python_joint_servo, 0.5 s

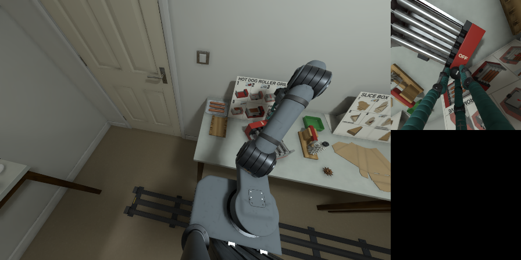R joints -3 30 46 77 -19 67 -51, 615 -191 1016, 0 -1 -100, -11 99 -1, 28. Torso joints 854. Base. Camera 9 183 1675, 53 11 -84, 20 -98 0
arm.servo_j([-0.059, 0.522, 0.797, 1.343, -0.327, 1.173, -0.889])
arm.gripper.move(0.028)
torso.move(0.854)
base.move(0.000, 0.000, 0.000)

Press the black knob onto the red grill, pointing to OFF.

arm.servo_j([-0.063, 0.522, 0.811, 1.344, -0.312, 1.146, -0.896])
arm.gripper.move(0.016)
